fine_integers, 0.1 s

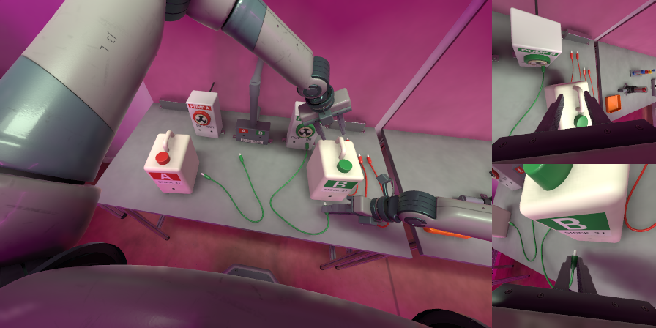R 425 -236 69, 22 52 -83, 9 -86 -51, 14. L 620 -200 257, 22 -49 -84, 8 -85 52, 50. Base. Camera 127 11 726, 56 10 -82, 17 -99 0
42494,-23553,6890,-25778,-310,-3208,1434,61979,-20015,25659,25856,1815,2601,5011,0,0,0

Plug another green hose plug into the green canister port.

42669,-25422,6842,-24996,-49,-3117,36,59911,-22698,26209,26839,1741,2258,5011,-15,1,0
